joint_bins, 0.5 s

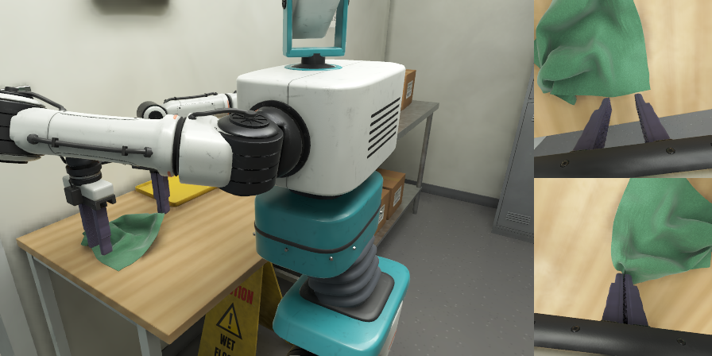R joints 81 8 -86 72 80 -90 -41, 506 -5 62, 0 0 -100, 96 26 0, 2. L joints 100 34 -115 88 99 -71 -44, 509 194 53, 0 0 -100, -100 8 0, 41. Torso joints 398. Base. Camera -230 632 536, 49 -78 -38, -85 -53 -1

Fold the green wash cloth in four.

128 129 128 129 128 128 128 0 125 130 119 148 117 141 154 82 127 128 128 128
